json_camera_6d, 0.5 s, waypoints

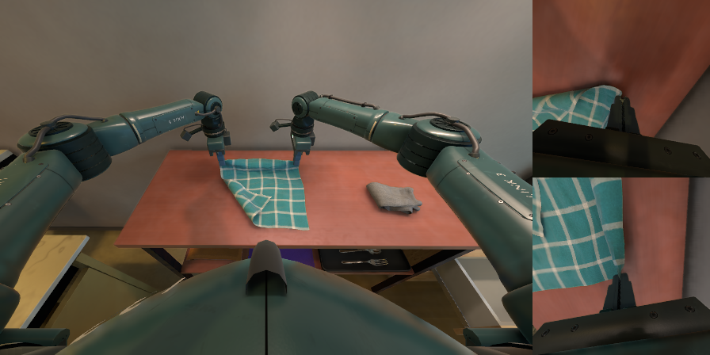R 109 -60 645, 0 68 73, -3 -73 68, 2. L -161 -58 644, 0 68 73, -18 -72 67, 2. Base. Head 0 47. Camera 1267, 0 -68 -73
{"right": {"position": [0.109, -0.060, 0.645], "rotation": [-1.000, 0.022, -0.021, -0.030, -0.729, 0.684], "gripper": 0.002}, "left": {"position": [-0.161, -0.058, 0.644], "rotation": [-0.985, 0.130, -0.118, -0.175, -0.720, 0.672], "gripper": 0.002}, "base": [0.000, 0.000, 0.000], "head": [0.000, 0.822]}

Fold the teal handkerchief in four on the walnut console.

{"right": {"position": [0.109, -0.063, 0.630], "rotation": [-1.000, 0.023, -0.021, -0.031, -0.746, 0.665], "gripper": 0.002}, "left": {"position": [-0.161, -0.063, 0.630], "rotation": [-0.987, 0.120, -0.103, -0.158, -0.739, 0.654], "gripper": 0.003}, "base": [0.000, 0.000, 0.000], "head": [0.000, 0.822]}
